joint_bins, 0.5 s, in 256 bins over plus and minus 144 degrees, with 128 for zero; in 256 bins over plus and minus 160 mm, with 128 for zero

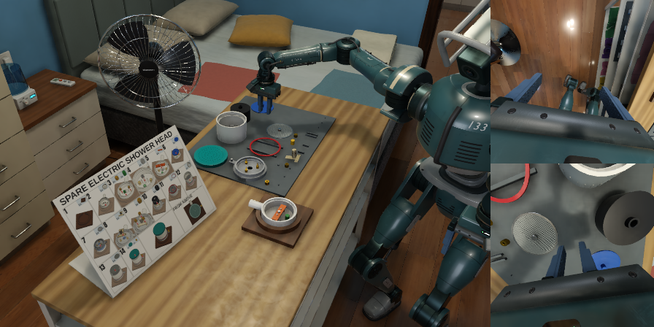R joints 82 108 -90 77 -86 83 -53, 216 -703 868, 0 -1 -100, 37 -93 1, 26. L joints 135 52 -123 102 -64 90 -125, 436 276 1037, 0 0 -100, 22 -98 0, 110. Torso joints 326. Base. Camera 1212 490 1802, -47 -63 -61, -80 60 0

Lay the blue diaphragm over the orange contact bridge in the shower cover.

130 123 122 104 132 127 109 60 128 128 128 128 128 128 128 255 128 128 128 128
